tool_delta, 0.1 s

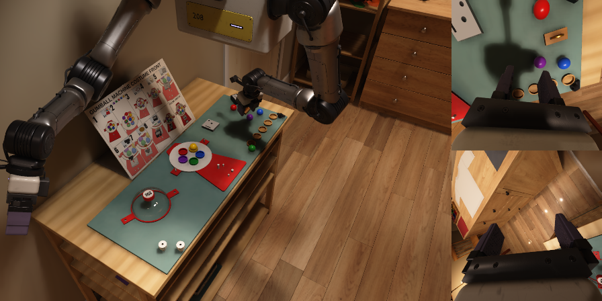R -441 627 443, -22 78 -59, -49 44 76, 94. L 89 905 1199, -13 96 24, 85 -1 53, 46. Base. Camera 999, 0 69 72, 100 0 0

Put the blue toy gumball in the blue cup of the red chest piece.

R500500500 L504559514497499511500
